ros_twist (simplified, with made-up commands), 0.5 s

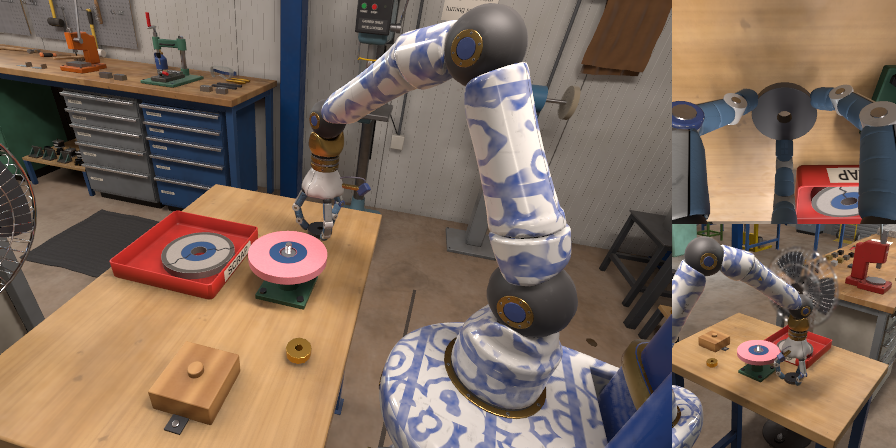R 466 -187 59, 0 0 -100, 36 93 0, 51, tips 0 -33 146, 30 16 146, -28 17 146. Base. Camera 192 469 503, 29 -80 -52, -92 -38 8

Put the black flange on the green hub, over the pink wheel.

twist: {linear: {x: -0.005, y: 0.166, z: 0.162}, angular: {x: 0.00, y: 0.00, z: 0.00}}
gripper: {position: 0.036}
thumb: {thumb_x: 0.000, thumb_y: 0.000, thumb_z: 0.000}
index: {index_x: 0.000, index_y: 0.000, index_z: 0.000}
middle: {middle_x: 0.000, middle_y: 0.000, middle_z: 0.000}
cmd_vel: {linear: {x: 0.000, y: 0.000}, angular: {z: 0.000}}
